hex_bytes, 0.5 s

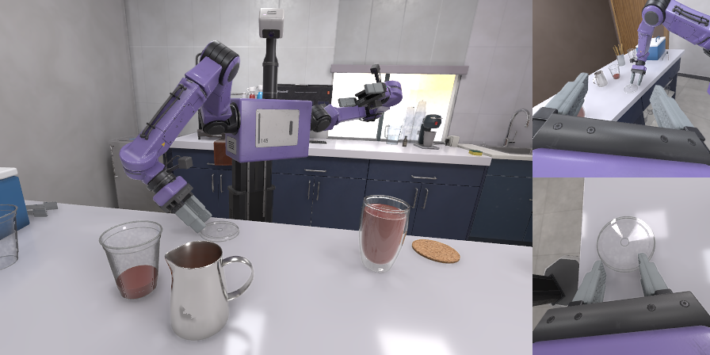R -154 295 603, 69 73 -3, -4 -1 -100, 50. L 282 -24 877, -80 7 -59, -52 40 76, 94. Camera 1259, 1 28 96, 100 -3 0

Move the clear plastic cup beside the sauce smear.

8757FF87180080080077C800800800800800800000
